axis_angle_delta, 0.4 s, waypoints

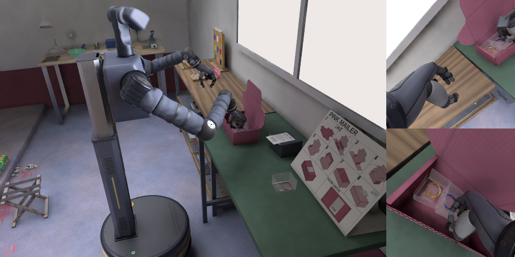R 568 -2 805, -21 1 -98, 98 -6 -21, 0, tips 16 38 106, 19 50 108, 7 45 63, -10 43 56, -22 42 50. L 495 290 972, 0 0 -100, -99 16 0, 29, tips 15 -24 124, 23 -69 125, 7 -69 125, -10 -40 66, -22 -39 59. Base. Camera 55 -1359 1601, 18 86 -47, 97 -23 -6

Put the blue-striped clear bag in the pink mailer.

right position: 0.0 0.0 0.0; gripper: 0.8; thumb: 0.1 -0.8 0.2; index: -0.2 1.4 0.0; middle: 0.0 -0.1 0.9; ring: 0.0 -0.2 0.8; little: 0.1 -0.2 0.7
left position: 0.0 0.0 0.0; rotation: -0.05 0.18 -0.98 0.9; gripper: 2.9; thumb: 0.0 0.0 0.0; index: 0.0 0.0 0.0; middle: 0.0 0.0 0.0; ring: 0.0 0.0 0.0; little: 0.0 0.0 0.0
base: 0.0 0.0 0.0
